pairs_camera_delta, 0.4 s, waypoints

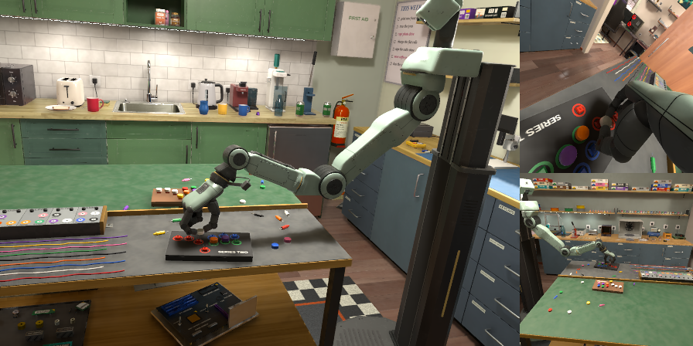R -188 186 1247, -7 94 32, -87 10 -49, 9, tips 22 36 128, 24 75 130, 8 54 76, -14 51 67. Base. Camera 630, 7 -95 -31

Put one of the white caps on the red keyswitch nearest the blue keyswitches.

position x=-3 y=+12 z=-3 rotation rx=-0.3 ry=-0.4 rz=+0.2 grip=-9 thumb thumb_x=+0 thumb_y=+3 thumb_z=-1 index index_x=+0 index_y=-4 index_z=-2 middle middle_x=+0 middle_y=-1 middle_z=+1 ring ring_x=+0 ring_y=-1 ring_z=+0 | base forward=+0 left=+0 turn_left=+0.0
